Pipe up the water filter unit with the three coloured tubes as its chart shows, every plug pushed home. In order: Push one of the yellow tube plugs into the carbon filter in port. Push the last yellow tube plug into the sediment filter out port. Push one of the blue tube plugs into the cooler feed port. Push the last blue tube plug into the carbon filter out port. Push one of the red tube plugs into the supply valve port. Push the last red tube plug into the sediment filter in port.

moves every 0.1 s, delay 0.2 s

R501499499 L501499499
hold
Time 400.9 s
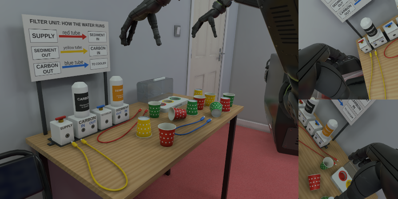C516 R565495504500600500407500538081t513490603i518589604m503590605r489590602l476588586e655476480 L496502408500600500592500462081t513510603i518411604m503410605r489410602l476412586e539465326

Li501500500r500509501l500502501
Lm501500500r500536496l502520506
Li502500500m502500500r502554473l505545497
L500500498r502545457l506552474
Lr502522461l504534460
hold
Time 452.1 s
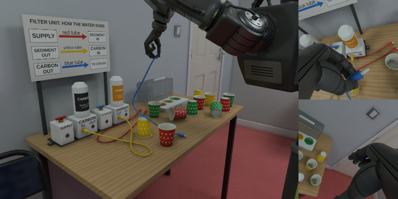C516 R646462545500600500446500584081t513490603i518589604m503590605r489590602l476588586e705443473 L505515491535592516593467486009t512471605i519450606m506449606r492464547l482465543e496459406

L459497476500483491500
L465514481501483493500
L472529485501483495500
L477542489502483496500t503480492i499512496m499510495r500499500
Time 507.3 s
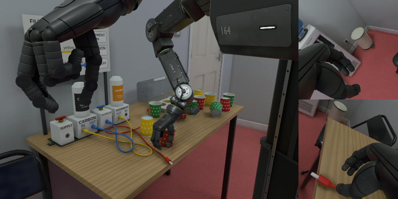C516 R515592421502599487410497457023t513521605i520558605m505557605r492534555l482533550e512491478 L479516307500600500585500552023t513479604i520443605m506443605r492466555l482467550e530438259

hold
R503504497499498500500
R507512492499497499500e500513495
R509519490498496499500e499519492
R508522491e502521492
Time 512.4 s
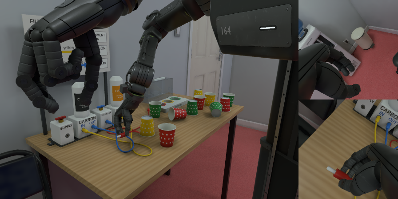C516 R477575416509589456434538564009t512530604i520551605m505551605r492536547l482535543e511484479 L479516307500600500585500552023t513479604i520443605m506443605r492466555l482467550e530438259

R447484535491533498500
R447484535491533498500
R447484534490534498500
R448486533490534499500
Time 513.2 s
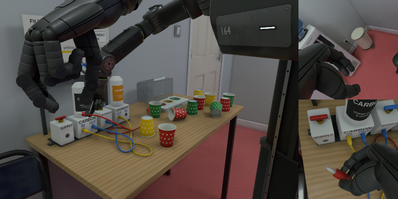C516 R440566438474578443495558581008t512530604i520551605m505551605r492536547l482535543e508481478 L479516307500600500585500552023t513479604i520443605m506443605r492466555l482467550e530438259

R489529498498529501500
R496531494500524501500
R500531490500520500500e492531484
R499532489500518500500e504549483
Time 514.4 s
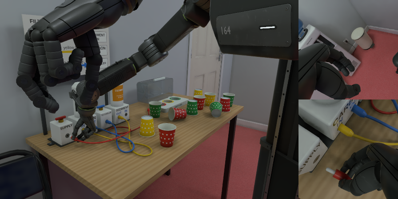C516 R430594438443576469547562563008t512530604i520551605m505551605r492536547l482535543e506512461 L479516307500600500585500552023t513479604i520443605m506443605r492466555l482467550e530438259

R501499499
hold
hold
R500498499
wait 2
R501499499
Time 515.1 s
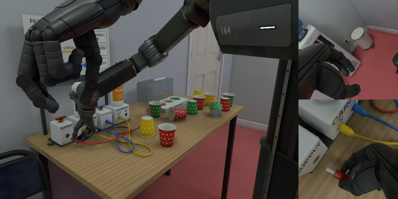C516 R430594438442576469546562564008t512530604i520551605m505551605r492536547l482535543e506512461 L479516307500600500585500552023t513479604i520443605m506443605r492466555l482467550e530438259

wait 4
R499498502498502498500
R497498504497503497500
R494497506496505495500i497488495
R494497507496505495500
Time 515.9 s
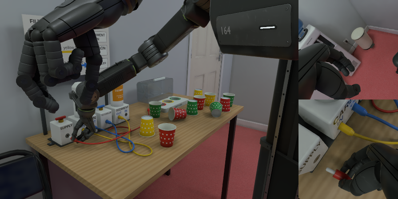C516 R430594438443576469548562563008t512530604i520551605m505551605r492536547l482535543e505512461 L479516307500600500585500552023t513479604i520443605m506443605r492466555l482467550e530438259

R493497507496505495500
R494498506497504496500
R495498505498503497500
R496498505
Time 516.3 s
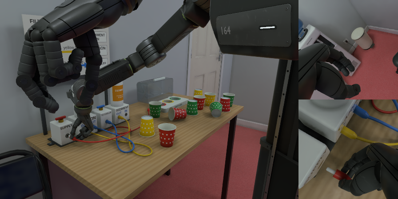C516 R427594441446578468554561557009t512530604i519551605m505550605r492536547l482535543e503512458 L479516307500600500585500552023t513479604i520443605m506443605r492466555l482467550e530438259

R497498504
R497498503
R498499502
R499499501
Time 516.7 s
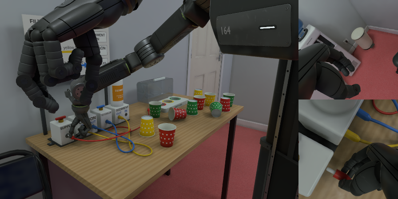C516 R426593442447578468557561555009t512530604i519551605m505550605r492536547l482535543e502512457 L479516307500600500585500552023t513479604i520443605m506443605r492466555l482467550e530438259

hold
hold
hold
hold
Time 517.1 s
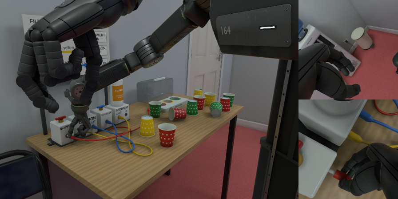C516 R425593443447578468557561555009t512530604i519551605m505550605r492536547l482535543e501512457 L479516307500600500585500552023t513479604i520443605m506443605r492466555l482467550e530438259

hold
R502498500
hold
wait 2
R501499500
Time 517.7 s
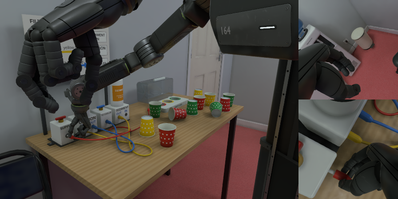C516 R425593443447578468557561555009t512530604i519551605m505550605r492536547l482535543e501512457 L479516307500600500585500552023t513479604i520443605m506443605r492466555l482467550e530438259

R499499501
R498498502
R496498503
R496498504
R495498504
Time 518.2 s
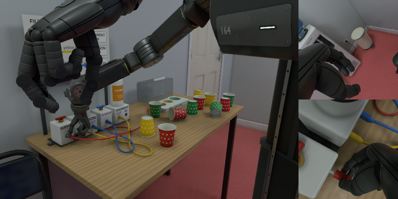C516 R425593443447578468557561555009t512530604i519551605m504550605r492536547l482535543e501512456 L479516307500600500585500552023t513479604i520443605m506443605r492466555l482467550e530438259

R494498505
R501499500
hold
R503499498
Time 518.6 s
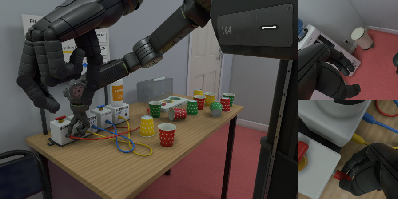C516 R424593444447579468557561555009t511530604i518551605m504551605r492536547l482535543e500512455 L479516306500600500585500552023t513479604i520443605m506443605r492466555l482467550e530438259

hold
hold
hold
R500498500t504524489i499486494m500488494
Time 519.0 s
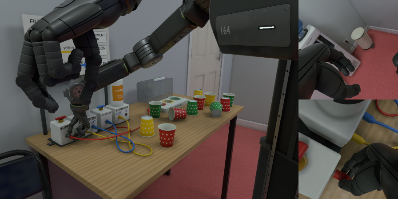C516 R424593444447578468557561555009t512530604i519551605m505550605r492536547l482535543e501512456 L479516307500600500585500552023t513479604i520443605m506443605r492466555l482467550e530438259

R497498501t505534481i498480491m500483491
R495498502t506535479i497479490
R494498503t506536479m500482490
R494498503t507536478i499480491m503483491
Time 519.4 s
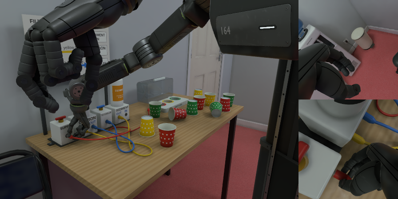C516 R423593444447578468557561555007t511530604i517551605m501550604r492536547l482535543e500512455 L479516307500600500585500552023t513479604i520443605m506443605r492466555l482467550e530438259

R493498503
R491497503t507536478m500481490
R491497503
R492496503
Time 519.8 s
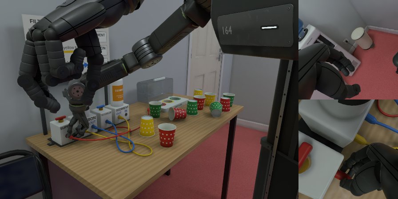C516 R423593444447579468557561555007t511532603i521551605m505551605r492536547l482535543e499513454 L479516306500600500585500552023t513479604i520443605m506443605r492466555l482467550e530438259

R493495503
R495495503
R496495504
R496496504
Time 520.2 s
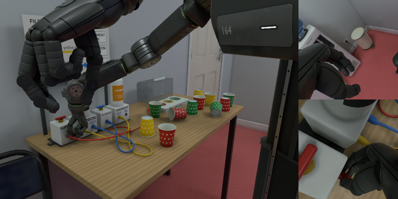C516 R422593445448579468558560555007t511532603i522552605m506552606r492536547l482535543e499513453 L479516307500600500585500552023t513479604i520443605m506443605r492466555l482467550e530438259

R495497504
R495497503
hold
R494496502
hold
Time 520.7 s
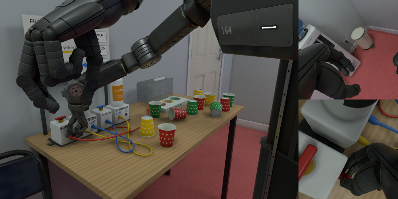C516 R422593445447579468558560555007t511532603i522552605m506552606r492536547l482535543e499513453 L479516306500600500585500552023t513479604i520443605m506443605r492466555l482467550e530438259

hold
R497497502
R500498500500500502500
R502498500
R504498499
R504498498
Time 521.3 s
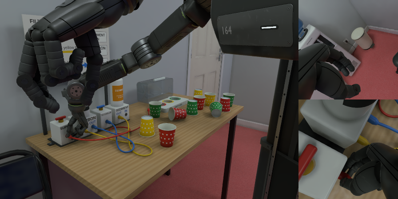C516 R422593445447579468558561555007t512532603i522552605m506552606r492536547l482535543e499513454 L479516306500600500585500552023t513479604i520443605m506443605r492466555l482467550e530438259

R504498498
R504498498t506536478i494479491m497479489
hold
hold
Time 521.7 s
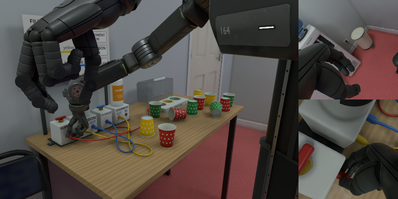C516 R423594444446578468557561555007t513532604i522551605m507551606r492536547l482535543e500513455 L479516307500600500585500552023t513479604i520443605m506443605r492466555l482467550e530438259

hold
hold
R502498499t504534481i495481492m497481490r500500501
Rt501518492i497491496m498491495r500500503l500500501
R501498499t499498499i496502499m499502499r500498507l500499503
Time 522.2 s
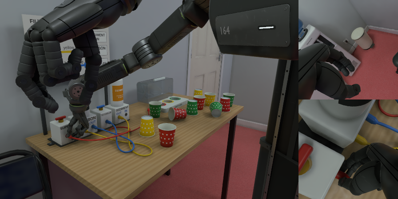C516 R423594444446578468557561555007t514531604i524551606m507551606r492536547l482535543e500513455 L479516307500600500585500552023t513479604i520443605m506443605r492466555l482467550e530438259

Rt499491500i495507500m500507499r500499505l500498504
Rt499489501i497507500m499507500r500499502
Ri498506500m499506500r500500502
Rt500496500i499502500m500502500l501500501
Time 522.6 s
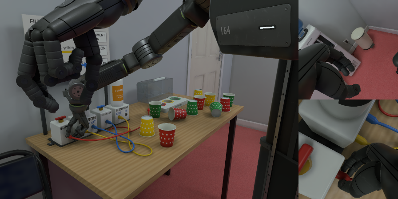C516 R423593444446578468557561555019t513524604i521556605m506556605r492534553l481533547e500513455 L479516307500600500585500552023t513479604i520443605m506443605r492466555l482467550e530438259

Rt500500499r500500503l501499503
Rt500501500m500499500l501499502
Rl500500501
R507494499500499500500l500500501
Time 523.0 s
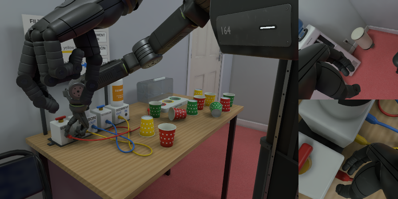C516 R423593444446578468557561555025t513521604i520558605m505558605r492534555l482532549e500513455 L479516307500600500585500552023t513479604i520443605m506443605r492466555l482467550e530438259

R516486499500497499500
R525477499501493498500
R531472498502488496500
R535468496503481495500
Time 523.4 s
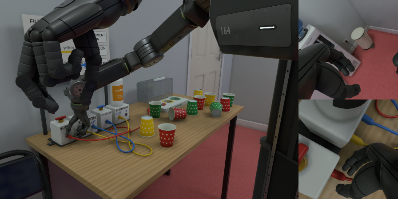C516 R427590444448579467556561557024t513521605i520558605m505558605r492534556l482532550e503511460 L479516307500600500585500552023t513479604i520443605m506443605r492466555l482467550e530438259

R538466493504475493500
R540464491504470492500
R541463490505467491500
R541462490505465491500
